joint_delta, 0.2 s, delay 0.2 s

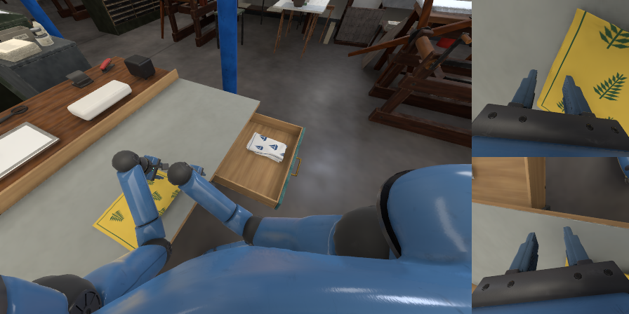R joints -48 19 103 -23 -114 -28, 451 80 891, 34 -15 -93, -85 38 -37, 44. L joints 11 11 115 13 -109 60, 530 257 893, 33 -15 -93, -85 39 -36, 44. Torso joints 627. Base. Head -11 55. Camera 101 -14 1542, 56 -11 -82, -20 -98 0

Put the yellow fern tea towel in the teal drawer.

R494583373554507583500 L535575395483473417500 B500500500
